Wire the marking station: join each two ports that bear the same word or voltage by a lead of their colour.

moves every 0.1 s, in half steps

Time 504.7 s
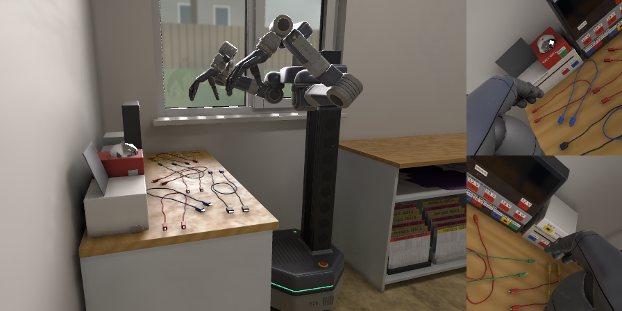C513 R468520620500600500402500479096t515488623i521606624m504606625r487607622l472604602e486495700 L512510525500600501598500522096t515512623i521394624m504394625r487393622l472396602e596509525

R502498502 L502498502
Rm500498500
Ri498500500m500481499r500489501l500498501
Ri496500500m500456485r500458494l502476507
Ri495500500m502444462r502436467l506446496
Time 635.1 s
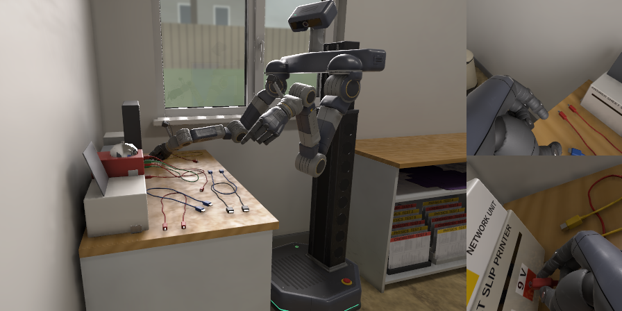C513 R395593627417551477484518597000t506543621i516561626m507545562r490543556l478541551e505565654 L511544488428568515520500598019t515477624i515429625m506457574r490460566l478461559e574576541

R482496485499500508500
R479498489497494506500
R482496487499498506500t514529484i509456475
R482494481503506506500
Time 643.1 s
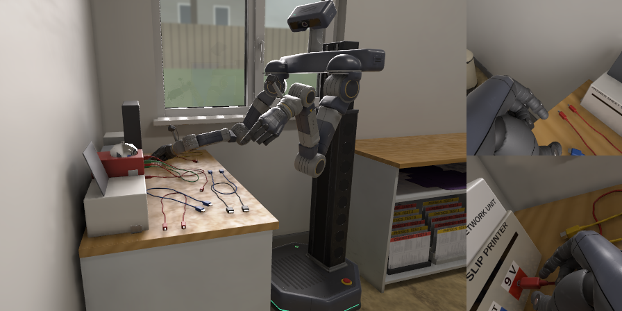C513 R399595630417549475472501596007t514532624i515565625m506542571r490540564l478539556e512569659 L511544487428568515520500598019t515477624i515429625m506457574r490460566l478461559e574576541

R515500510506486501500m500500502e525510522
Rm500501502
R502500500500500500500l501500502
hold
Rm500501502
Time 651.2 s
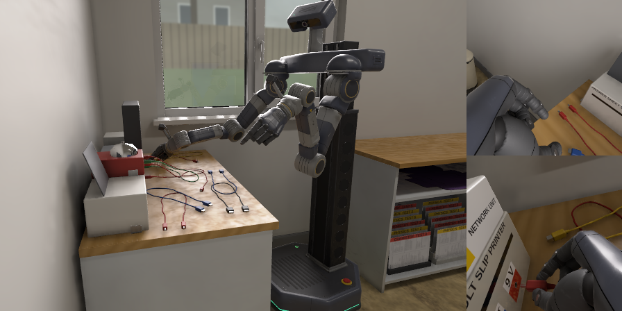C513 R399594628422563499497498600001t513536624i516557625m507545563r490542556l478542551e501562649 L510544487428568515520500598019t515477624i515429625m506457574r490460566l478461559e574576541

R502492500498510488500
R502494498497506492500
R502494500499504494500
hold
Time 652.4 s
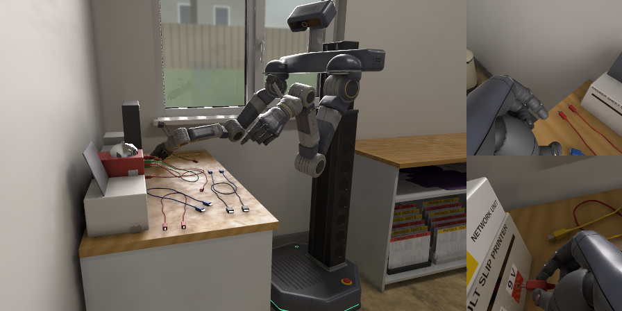C513 R398593628423563495494501600001t513536624i516557625m507545563r490542556l478542551e502562650 L511544487428568515520500598019t515477624i515429625m506457574r490460566l478461559e574576541

R492502499
R494500497496502499500
R496496497494504499500
R497494495494506501500
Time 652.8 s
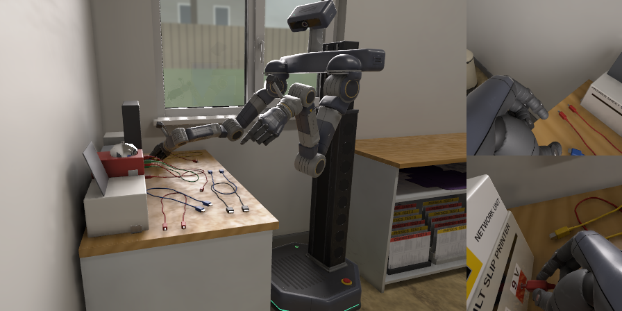C513 R397593628423563494496504600000t513536624i516557625m507545563r490542556l478542551e500561649 L511544487428568515520500598019t515477624i515429625m506457574r490460566l478461559e574576541

R495496493496508501500
R492498497492506499500
R490498501490500501500
R492498501492500501500
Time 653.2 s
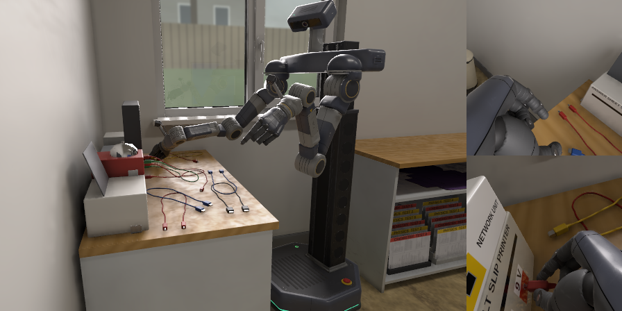C513 R396593628423563494500509600000t511536623i516558625m507545563r490542556l478542551e499560647 L511544487428568515520500598019t515477624i515429625m506457574r490460566l478461559e574576541

R493498495496504499500
hold
hold
Rt508520493r500501500
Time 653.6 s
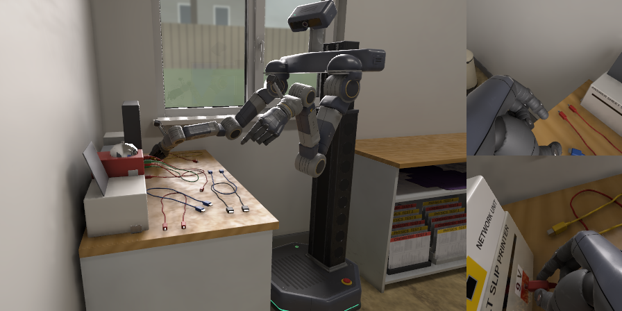C513 R396593628423563495502510599000t511537623i516558625m507545563r490542556l478542551e498559646 L511544487428568515520500598019t515477624i515429625m506457574r490460566l478461559e574576541

hold
R494496497t509524490i505474488
Rt510534483i507465480
R493494495499500504500t510535482i508464479
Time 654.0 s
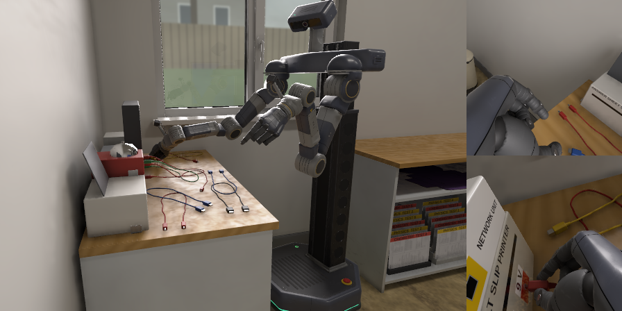C513 R396593627423563495502511599000t511537623i516558625m507545563r490543556l478542551e498559646 L511544487428568515520500598019t515477624i515429625m506457574r490460566l478461559e574576541

R493494491499504510500t510535481
R491494489496506518500i508463478
R489498494489500521500t509535481
R486500498483492520500
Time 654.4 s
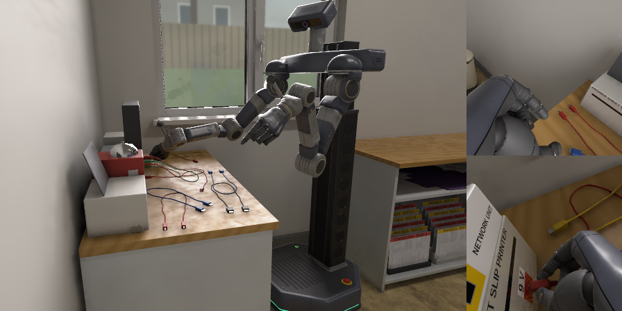C513 R395593627416554494503516599000t509539622i516559625m507545563r490543556l478542551e500560646 L511544487428568515520500598019t515477624i515429625m506457574r490460566l478461559e574576541

R487498492488498516500
R490494485494508513500
R488496486495502509500
R485498492491494505500
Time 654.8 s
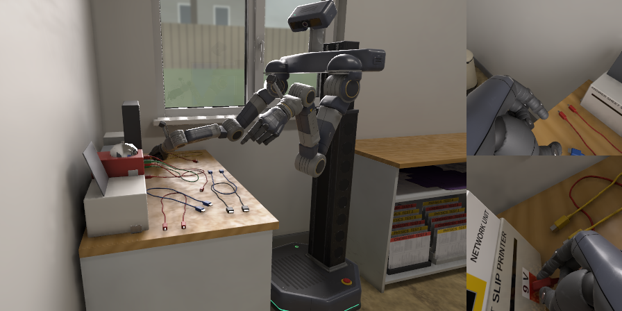C513 R394592627412548493504522598000t506542621i516559625m507545563r490543556l478542551e500561646 L511544487428568515520500598019t515477624i515429625m506457574r490460566l478461559e574576541

R485498492
R484496488498500502500
R484498486
hold
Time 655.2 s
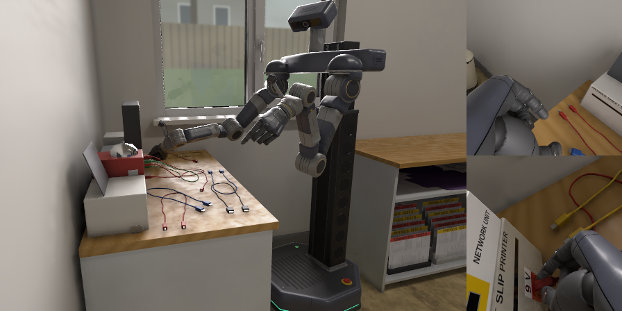C513 R393592626412548493505523597000t504543620i516560626m507545563r490543556l478542551e500560645 L511544487428568515520500598019t515477624i515429625m506457574r490460566l478461559e574576541

Rt515529485
hold
R489498490t514528486
R495498495500498502500t513518493i505471486m500500502r500499502l500499501e494494503
R502498500498500502500t511497501i501493496m500499507r500499504l501498505
R502498500t510482504i499510500m500499506r500497507l500499505
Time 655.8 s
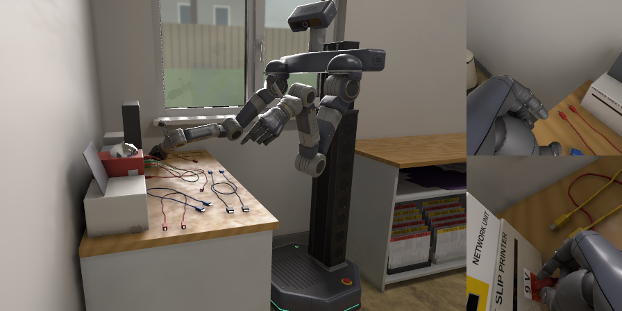C513 R394592627412548494506524597000t505541620i516560625m507544565r490542558l478541552e500560646 L510544487428568515520500598019t515477624i515429625m506457574r490460566l478461559e574576541

R502494498t510479504i498512500m499499508r500498508l501498507
R512486500t508480503i498513501r500499507
R518474504502498500500t508480503i499506500r499501505
R530460516502494498500t507484502i500501500m500500502
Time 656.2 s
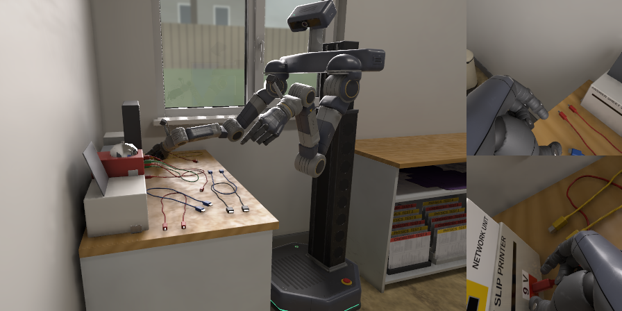C513 R396590627412548493505524597021t515522624i515573626m506543573r490540566l479539559e501562648 L511544487428568515520500598019t515477624i515429625m506457574r490460566l478461559e574576541

R543446528505488497500t505490500r499500500
R540440544511474491500t499502500r500500499
R531440557516458488500t496507500i500499500e545520571
R524458562518452488500t496508500e549516571
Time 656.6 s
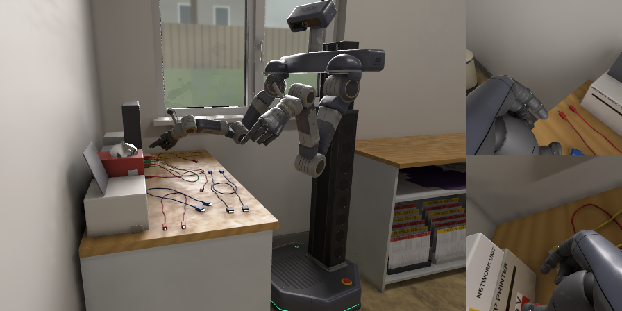C513 R403578635418554480487517598026t517517625i515572625m506543574r490540566l479539559e510568661 L511544487428568515520500598019t515477624i515429625m506457574r490460566l478461559e574576541

R520482559520452489500
R519518557522450489500
R519546553521452491500
R515558540517464496500t500501500
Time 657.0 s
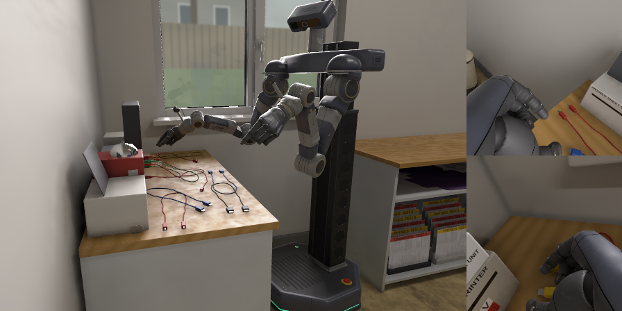C513 R408581647434565462454505589021t515521625i515572625m506543574r490540566l479539559e524571672 L510544487428568515520500598019t515477624i515429625m506457574r490460566l478461559e574576541

R506556527512476498500e532506516
R500544512508486497500e513500512
R500528502e504500503
R500514498
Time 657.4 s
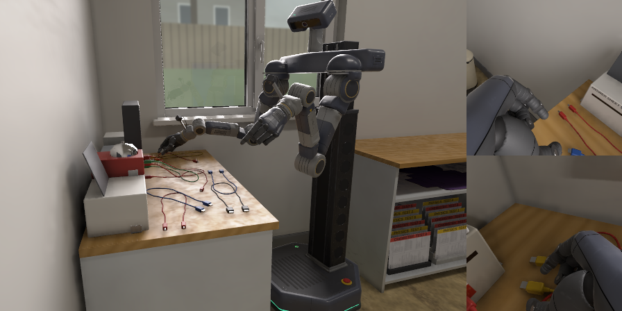C513 R408591651440568458444501583021t515522625i515572625m506543574r490540566l479539559e528572674 L510544487428568515520500598019t515477624i515429625m506457574r490460566l478461559e574576541

R502504498
hold
hold
R492506503500498500500t500505500i500496500
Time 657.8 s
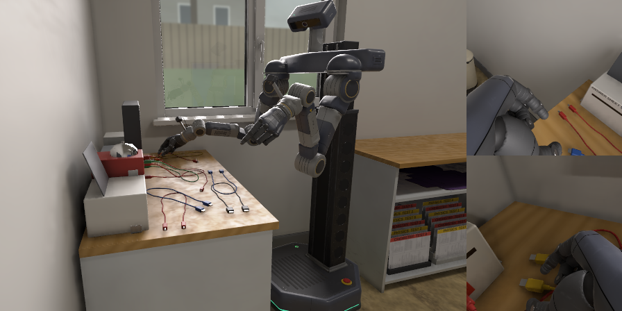C513 R409592650440568458444501583021t515522625i515572625m506543574r490540566l479539559e528573673 L510544487428568515520500598019t515477624i515429625m506457574r490460566l478461559e574576541

R481514504500494500500t500506500i500495500
R481522504i500495500
R485524504502496502500t500505500i500494500
R492522503t499505500i500495500
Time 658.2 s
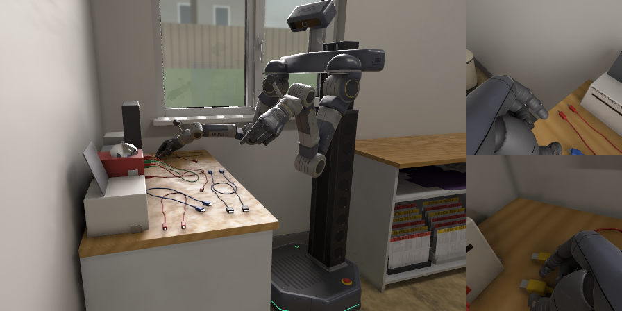C513 R404597651441568457441500581012t516528625i515566626m506543574r490540566l479539559e526571674 L510544487428568515520500598019t515477624i515429625m506457574r490460566l478461559e574576541

R498518502500500500500t499505500i500494500
R502512500t499505500i500494500
Rt500505500i500494500
Rt500502499i500498499
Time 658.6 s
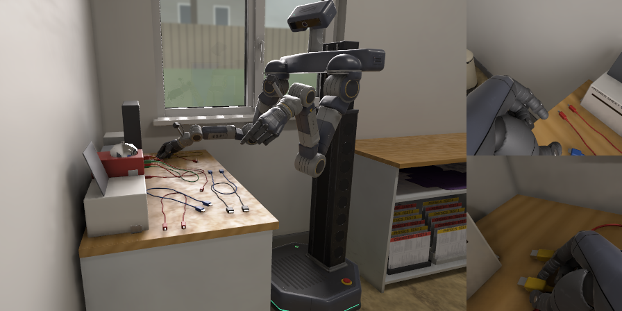C513 R404599651441568456441500580005t515533625i515561626m506543574r490540566l479539559e526571673 L511544487428568515520500598019t515477624i515429625m506457574r490460566l478461559e574576541

Rt501513495i502487495m500500499r500500498l500501499
Rt502522491i504478490m500500497r500500497l500500497
Rt501516495i503485495l501500497
Rt501514495m500500497r500500497l501501497
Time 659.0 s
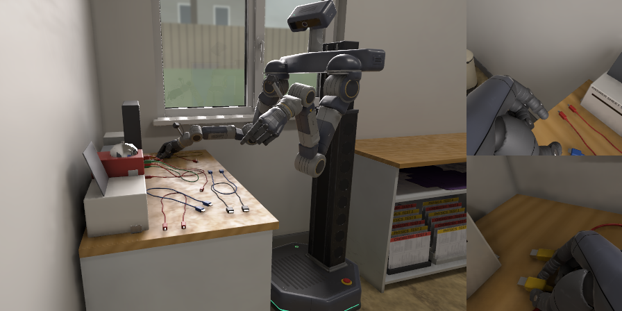C513 R404599651441568456441500581003t516534624i516559625m506544572r490540564l479539557e526572673 L510544487428568515520500598019t515477624i515429625m506457574r490460566l478461559e574576541

R502496500m500500497r500500497
R502494500m500500497l500500498
R502484500m500500497r500500497l500500498
R506474497500502500500
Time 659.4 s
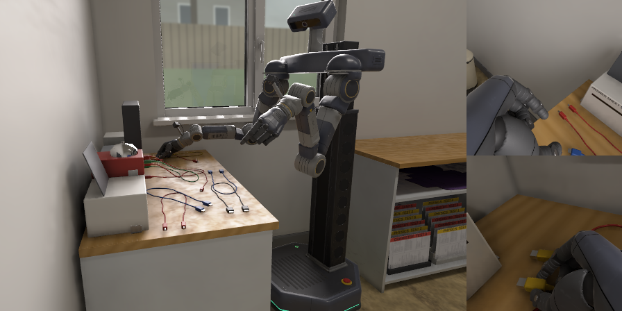C513 R404598651441568457441500581003t516534624i517560626m506544569r490540561l479540554e526571673 L510544487428568515520500598019t515477624i515429625m506457574r490460566l478461559e574576541

R523464481500512500500t501515496m500500497r500501497l500501498e505506491
R542460461500524500500e508516473
R559472437500536500500t501516495i501484494m500500497r500501497l500501498e506522452
R571486421500548500500t502519493i502480492m500500497r500501498e498518443
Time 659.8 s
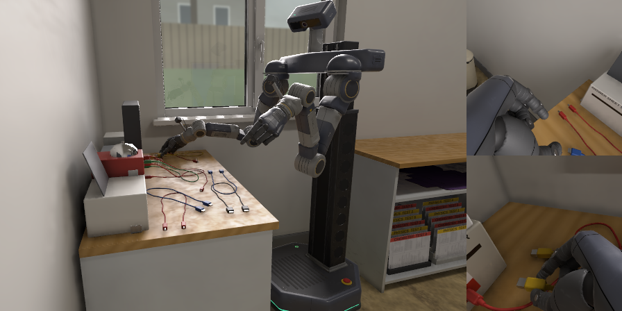C513 R412591644435568467455501589003t515534624i516560626m506544566r490541558l478541552e527574668 L510544488428568515520500598019t515477624i515429625m506457574r490460566l478461559e574576541

R576494413500552500500t503522491i504477490l500501499e480508443
R576498413500552500500t503525489i505475488m500501498r500501499e461496442
R574510415502552500500t504528488i506472487r500501499e448488438
R563520420502550500500t504530486i506469485e443482432
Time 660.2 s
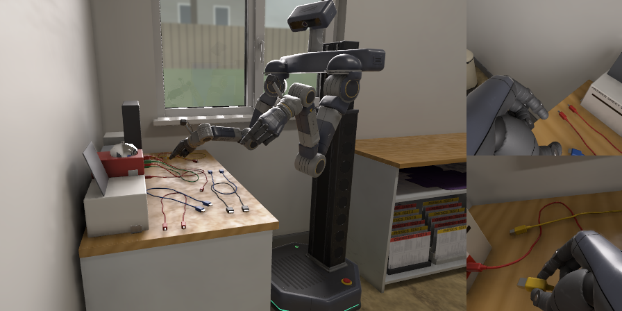C513 R427592627427568494492500600002t515535624i516559625m506545563r490542556l478542551e521575655 L510544487428568515520500598019t515477624i515429625m506457574r490460566l478461559e574576541

R519528446500534500500e447478442
R475532476500518500500
R466526497i506469484
R477516503
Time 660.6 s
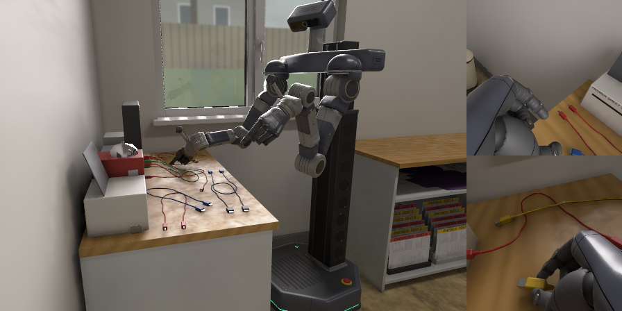C513 R426598620427568507509500600002t515535624i516559625m506545563r490542556l478542551e512570646 L510544487428568515520500598019t515477624i515429625m506457574r490460566l478461559e574576541

R490506503t503527488i505472486
Rt502520493i503479492m500501499r499501499l500500499
Rt502515496i503484495
hold
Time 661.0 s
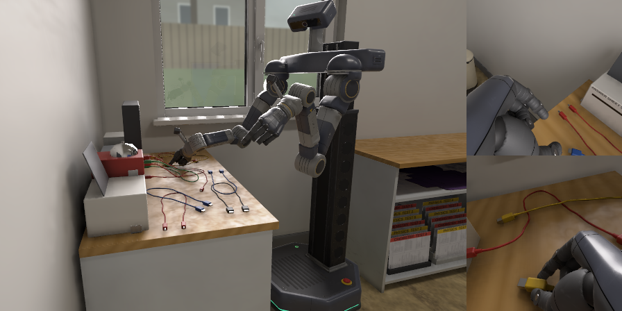C513 R425599620427568507509500600003t515535624i515560626m506546562r490543555l478542550e511570646 L511544487428568515520500598019t515477624i515429625m506457574r490460566l478461559e574576541

Rt502516495
Ri502483494m500499501l501500501
R502500500
R502500498
